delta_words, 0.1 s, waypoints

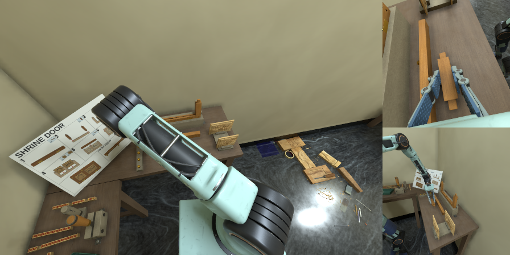R -131 765 447, 58 80 18, 26 3 -97, 29. Base. Camera 793, 0 80 60, 100 0 0

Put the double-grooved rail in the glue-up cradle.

R right 2 up 26 away 2 close 11 B501500500
